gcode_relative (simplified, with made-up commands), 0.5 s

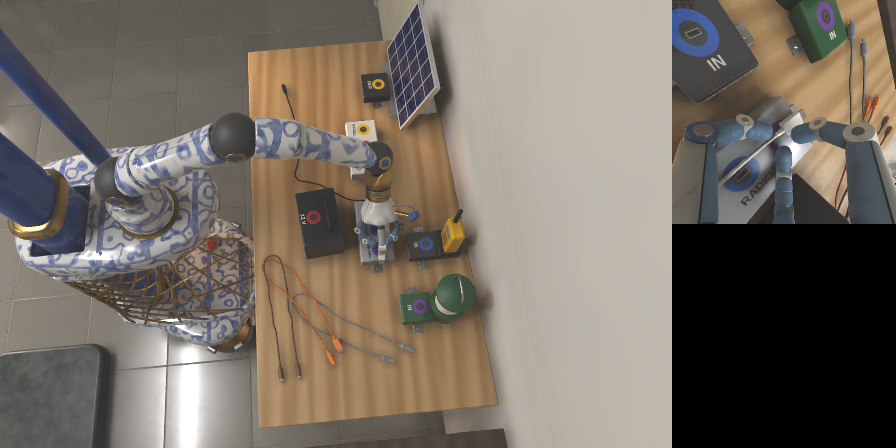R 646 -155 845, 0 -58 -82, -88 -39 27, 21, tips 0 -22 132, 15 9 131, -15 8 131. Base. Camera 519 -564 2034, 2 38 -93, 100 -10 -2

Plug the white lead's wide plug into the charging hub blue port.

G91 G1 X1.6 Y-7.1 Z-3.5 A0.4 B-0.1 C-5.9 S24.7
